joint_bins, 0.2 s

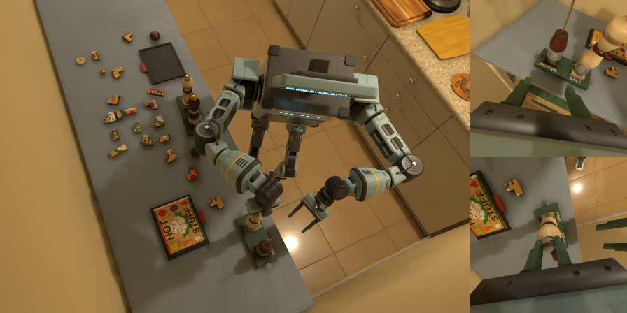R joints 130 24 -85 76 -81 103 -153, 573 -144 229, 1 -1 -100, -43 90 -1, 24. L joints 113 38 -90 112 -123 46 41, 567 32 129, 53 -55 -64, -71 -70 0, 68. Torso joints 414. Base. Camera 994 -328 1514, -44 6 -90, -8 99 10

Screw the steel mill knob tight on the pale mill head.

135 128 120 127 135 124 212 27 131 128 127 129 129 128 129 157 126 128 128 128
